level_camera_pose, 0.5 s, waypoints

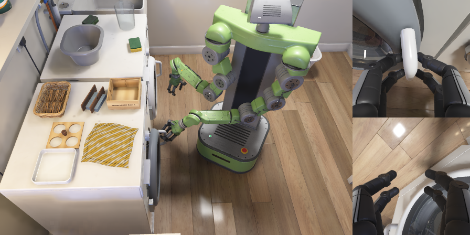R -3 1493 1393, -3 100 2, -61 0 -79, 50, tips 18 -33 146, 18 33 147, -18 33 147, -18 -33 146. L -76 1452 974, -74 68 -5, -6 0 100, 13, tips 19 14 146, 18 -15 145, -18 -18 148, -18 15 147. Base. Camera 1914, 0 79 61, 100 0 0
R499873598497600502439500421050t500500500i500500500m500500500r500500500 L481863494426568495494500600013t500500500i500500500m500500500r500500500 B500500500

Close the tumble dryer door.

R499873598498600502439500421051r500499501 L476862494426567497496500600014i500500503m500507497r500500499
